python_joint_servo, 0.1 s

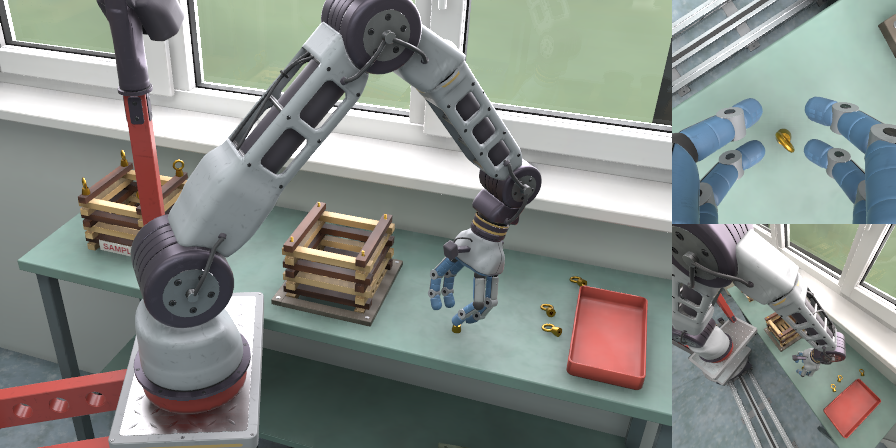R joints -19 37 107 -1 56 -106, 747 146 777, -31 -13 -94, -57 82 8, 30, tips 18 -23 147, 18 23 146, -18 24 147, -18 -24 147. Torso joints 296. Base. Camera 484 -894 1584, 5 86 -52, 100 -5 0
arm.servo_j([-0.334, 0.640, 1.868, -0.021, 0.972, -1.845])
arm.gripper.move(0.030)
arm.move_thumb(0.018, -0.023, 0.147)
arm.move_index(0.018, 0.023, 0.146)
arm.move_middle(-0.018, 0.024, 0.147)
arm.move_ring(-0.018, -0.024, 0.147)
torso.move(0.296)
base.move(0.000, 0.000, 0.000)

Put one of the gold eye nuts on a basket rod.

arm.servo_j([-0.373, 0.565, 2.025, -0.157, 0.703, -2.081])
arm.move_ring(-0.018, -0.023, 0.147)
